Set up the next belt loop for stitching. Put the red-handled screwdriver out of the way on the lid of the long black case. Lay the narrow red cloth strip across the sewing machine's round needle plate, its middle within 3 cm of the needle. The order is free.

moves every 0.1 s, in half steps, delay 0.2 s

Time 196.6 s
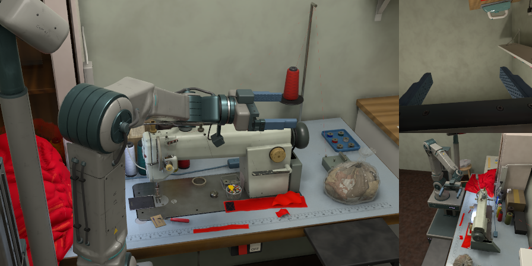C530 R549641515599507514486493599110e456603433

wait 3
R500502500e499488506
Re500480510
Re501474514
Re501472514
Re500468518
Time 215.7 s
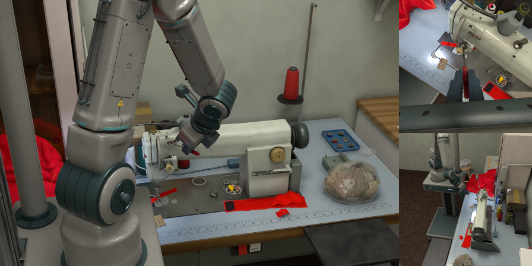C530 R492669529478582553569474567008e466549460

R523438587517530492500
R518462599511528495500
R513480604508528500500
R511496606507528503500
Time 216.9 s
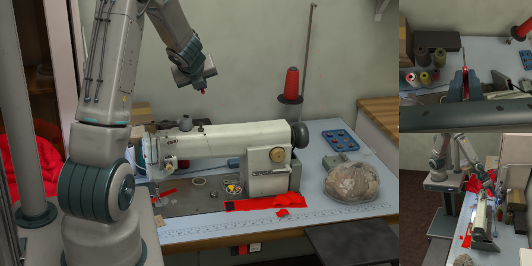C530 R501660592522573565596471500008e470561489

R504530603502532518500e533572577
R502538600503530522500e531580575
R503546596503530524500e528588574
R502560585502528526500
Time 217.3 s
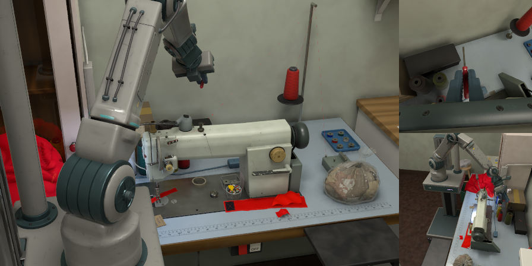C530 R501666614527576560596484477008e478576504

R501572578499522525500
R500584564498510517500
R497596552495498507500
R496602538497494503500
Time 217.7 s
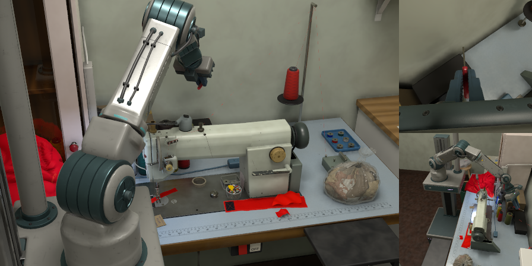C530 R501678629524580555592499462008e483598518

R498602529498496500500
R498594521
R498580517
R498558511
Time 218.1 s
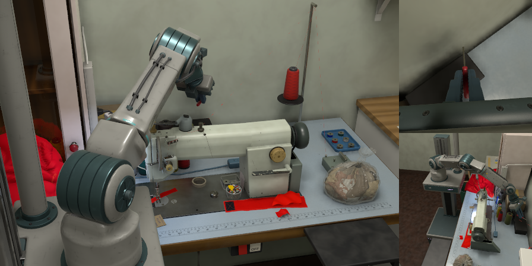C530 R500699637520582553593500464008e483617526

R499540506
R500520502
R500506500
R500498500
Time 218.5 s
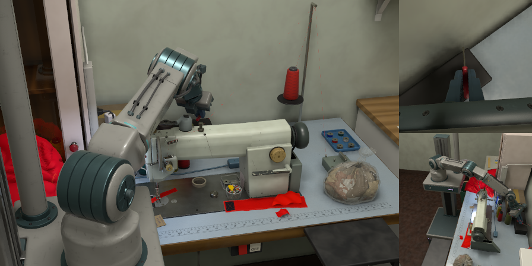C530 R500710640521582554594500465008e482626528

hold
hold
R500504500
R502508500
R502510502
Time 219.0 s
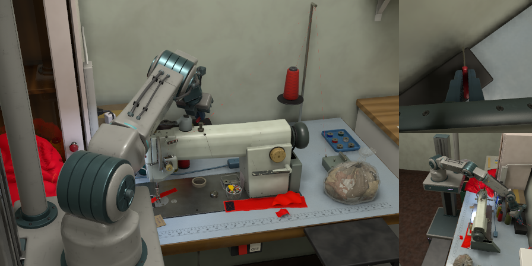C530 R500711640521582554594500465008e482626529

R502510502
R500510500
R500510500
R500510502
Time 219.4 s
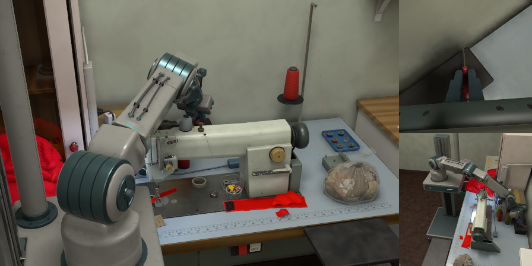C530 R500713640521582554594500465008e481628529

R500510502
R500510500
R502510498
R502510498
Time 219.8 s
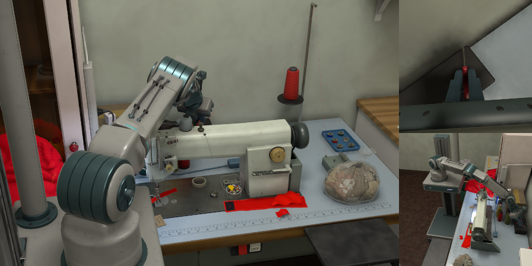C530 R500715640521582554594500465008e481630529

R500510500
R500508500
R500508500
R500500500
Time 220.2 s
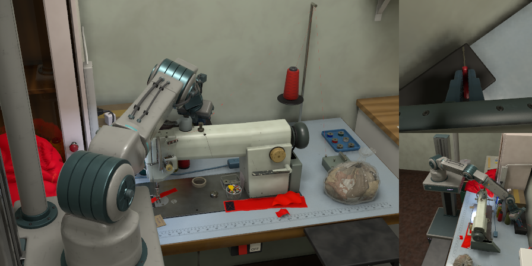C530 R500717640521582554594500465008e481632529

hold
hold
hold
hold
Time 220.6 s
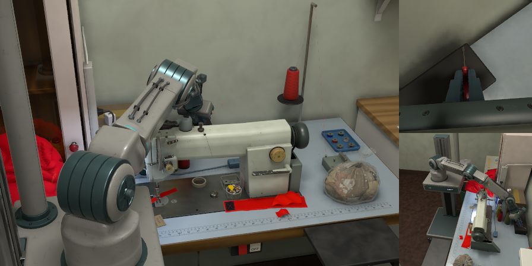C530 R500717640521582554594500465008e481632529

hold
R500500498500500500511
hold
hold
hold
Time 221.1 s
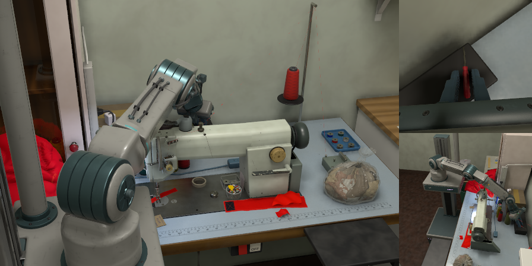C530 R500717640521582554594500465019e481632529

R500492500
R500478498
R499456494500500500504
R495436489
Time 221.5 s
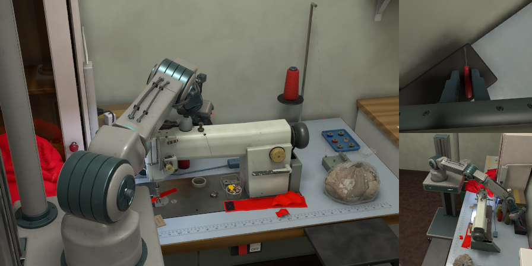C530 R500714640521582554594500465019e481630529

R494426483
R491428475
R491442475
R492460481
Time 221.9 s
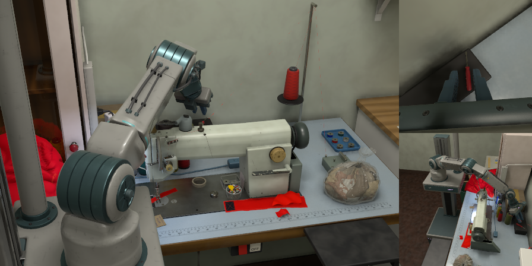C530 R499699636521581554594500465023e482615526

R495478489
hold
hold
hold
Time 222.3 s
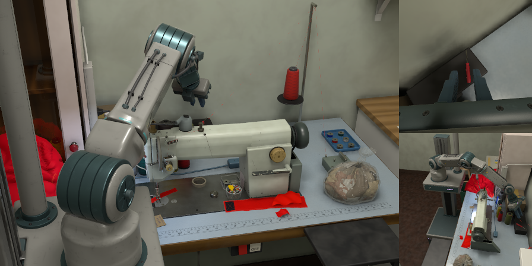C530 R498695634521582554593500464023e481608524

R500498500
hold
hold
hold
hold
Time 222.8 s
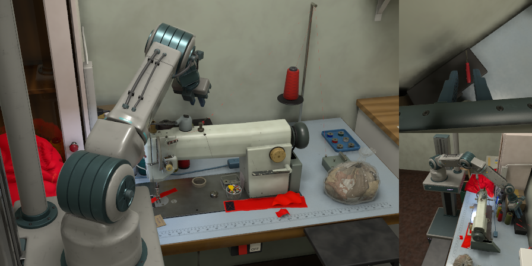C530 R498695634521582554593500464023e481608524

hold
hold
hold
hold
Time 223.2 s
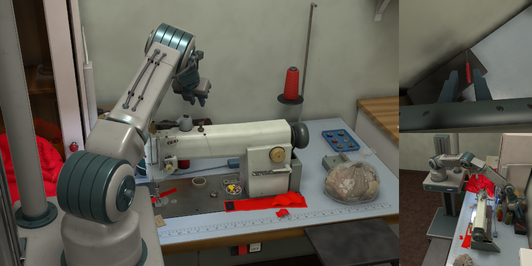C530 R498695634521582554593500465023e481608524

hold
